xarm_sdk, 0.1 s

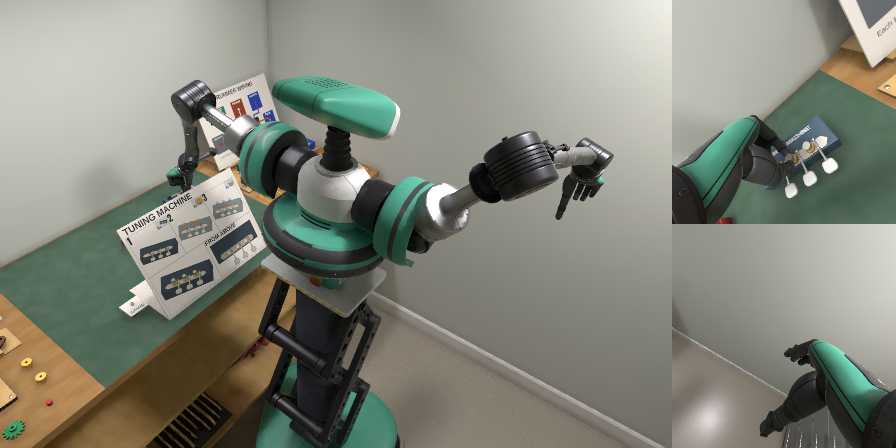R 391 -449 419, 0 0 -100, 100 0 0, 96, tips 15 -12 123, 21 106 124, 4 106 125, -13 107 122, -28 104 102. L 112 775 58, -1 0 -100, -7 -100 0, 0, tips 15 -37 124, 16 -58 126, 7 -44 63, -10 -41 57, -22 -41 52. Base. Camera -746 -526 1092, 64 44 -62, 60 -80 5
right.set_servo_cartesian([390.6, -449.0, 419.4, -179.9, 0.0, 90.0])
right.set_gripper_position(850)
right.move_thumb(14.9, -12.0, 123.1)
right.move_index(21.1, 105.6, 124.2)
right.move_middle(3.9, 106.3, 125.3)
right.move_ring(-12.5, 106.7, 121.6)
right.move_little(-28.2, 104.4, 102.2)
left.set_servo_cartesian([112.0, 774.7, 57.9, 179.8, 0.7, -4.2])
left.set_gripper_position(0)
left.move_thumb(15.4, -36.5, 124.3)
left.move_index(15.8, -58.0, 125.9)
left.move_middle(6.7, -44.5, 63.0)
left.move_ring(-10.2, -41.5, 56.9)
left.move_little(-21.5, -40.6, 51.6)
base.move(0.0, 0.0, 0.0)

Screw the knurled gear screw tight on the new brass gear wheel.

right.set_servo_cartesian([391.0, -450.1, 418.5, -179.8, 0.0, 90.0])
left.set_servo_cartesian([114.1, 773.0, 58.5, 179.8, 0.7, -0.7])
left.move_thumb(15.4, -35.5, 124.3)
left.move_index(15.8, -56.9, 125.9)
left.move_middle(6.7, -44.5, 64.0)
left.move_ring(-10.4, -41.7, 56.7)
left.move_little(-21.1, -40.6, 51.5)
base.move(0.0, -0.1, 0.0)
